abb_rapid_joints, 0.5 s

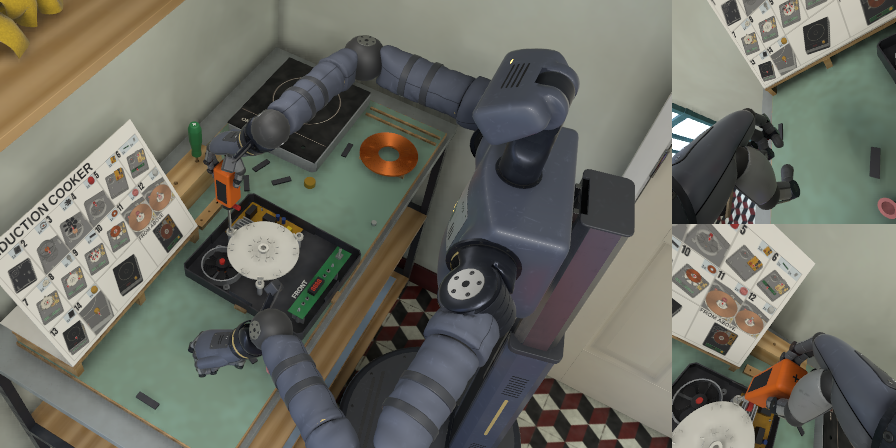R joints 87 20 -85 92 51 -95 89, 603 -53 1070, 0 0 -100, 94 -34 0, 36, tips 16 20 124, 24 70 125, 6 71 125, -10 43 56, -22 42 51. L joints 58 73 -73 122 43 -63 62, 490 311 963, 0 0 -100, -100 -7 0, 14, tips 18 -26 107, 17 -67 108, 6 -44 74, -10 -40 66, -21 -39 59. Torso joints 756. Base. Camera 209 910 2253, 9 -61 -79, -96 -25 8
T_ROB_R: MoveAbsJ [87.1,19.9,-84.8,92.1,50.5,-94.8,88.7], vmax, fine, tool0;
T_ROB_R: g_MoveTo 35.6;
T_ROB_R: Set_thumb [16.2,20.2,124.2];
T_ROB_R: Set_index [23.7,70.4,125.1];
T_ROB_R: Set_middle [6.4,71.2,125.0];
T_ROB_R: Set_ring [-10.0,43.1,55.6];
T_ROB_R: Set_little [-21.9,41.6,51.0];
T_ROB_L: MoveAbsJ [57.8,73.4,-73.0,122.3,42.6,-62.6,62.3], vmax, fine, tool0;
T_ROB_L: g_MoveTo 13.9;
T_ROB_L: Set_thumb [17.6,-26.5,106.5];
T_ROB_L: Set_index [17.4,-67.2,108.1];
T_ROB_L: Set_middle [6.1,-43.5,73.9];
T_ROB_L: Set_ring [-9.7,-40.0,66.4];
T_ROB_L: Set_little [-21.4,-38.9,59.5];
Set_torso [756.1];
Set_base [0.0,0.0,0.0];

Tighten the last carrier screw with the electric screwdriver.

T_ROB_R: MoveAbsJ [86.8,19.8,-85.1,91.9,50.3,-94.6,88.7], vmax, fine, tool0;
T_ROB_R: g_MoveTo 20.3;
T_ROB_R: Set_thumb [19.3,60.2,109.2];
T_ROB_R: Set_index [21.2,50.2,118.7];
T_ROB_R: Set_middle [5.5,51.0,116.6];
T_ROB_R: Set_ring [-10.1,43.4,55.4];
T_ROB_R: Set_little [-21.4,41.1,51.4];
T_ROB_L: MoveAbsJ [57.8,73.3,-73.0,122.1,42.7,-62.7,62.2], vmax, fine, tool0;
T_ROB_L: g_MoveTo 14.0;
T_ROB_L: Set_thumb [17.5,-26.0,106.7];
T_ROB_L: Set_index [17.8,-67.2,108.1];
T_ROB_L: Set_middle [6.1,-43.6,74.0];
T_ROB_L: Set_little [-21.2,-38.8,59.5];
